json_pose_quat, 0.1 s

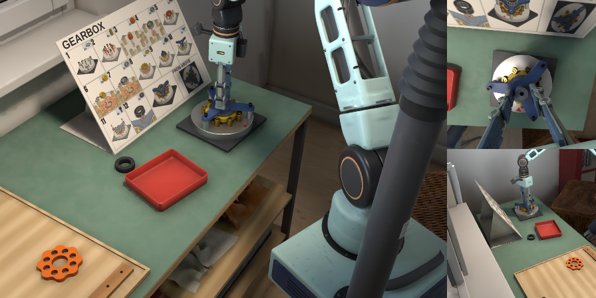R 581 -111 94, 0 0 -100, 61 -79 0, 39. Base. Camera -346 660 903, 59 -50 -63, -62 -78 4
{"arm": {"position": [0.581, -0.111, 0.094], "rotation": [0.001, -0.946, -0.324, -0.002], "gripper": 0.039}, "base": [0.000, 0.000, 0.000]}

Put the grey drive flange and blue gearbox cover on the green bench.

{"arm": {"position": [0.581, -0.111, 0.093], "gripper": 0.000}}
